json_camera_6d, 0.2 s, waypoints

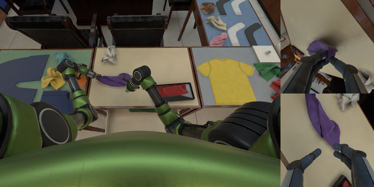R -77 -69 815, -24 -12 96, 44 -90 -1, 30, tips 0 -24 145, 12 23 147, -12 23 146. L -340 -142 901, 67 28 69, -46 -57 68, 0, tips 0 6 146, 12 -3 148, -12 -1 147. Base. Head 0 69. Camera 1638, 0 -36 -93
{"right": {"position": [-0.077, -0.069, 0.815], "rotation": [-0.866, -0.418, -0.275, 0.436, -0.900, -0.005], "gripper": 0.030, "thumb": [0.000, -0.024, 0.145], "index": [0.012, 0.023, 0.147], "middle": [-0.012, 0.023, 0.146]}, "left": {"position": [-0.340, -0.142, 0.901], "rotation": [-0.579, 0.775, 0.256, -0.462, -0.569, 0.680], "gripper": 0.000, "thumb": [0.000, 0.006, 0.146], "index": [0.012, -0.003, 0.148], "middle": [-0.012, -0.001, 0.147]}, "base": [0.000, 0.000, 0.000], "head": [0.000, 1.198]}

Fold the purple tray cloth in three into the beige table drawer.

{"right": {"position": [-0.095, -0.070, 0.829], "rotation": [-0.937, -0.289, -0.197, 0.305, -0.951, -0.054], "gripper": 0.030, "thumb": [0.000, -0.024, 0.145], "index": [0.012, 0.023, 0.147], "middle": [-0.012, 0.023, 0.146]}, "left": {"position": [-0.347, -0.141, 0.904], "rotation": [-0.568, 0.787, 0.241, -0.482, -0.556, 0.677], "gripper": 0.000, "thumb": [0.000, -0.008, 0.139], "index": [0.012, 0.010, 0.141], "middle": [-0.012, 0.011, 0.141]}, "base": [0.000, 0.000, 0.000], "head": [0.001, 1.198]}
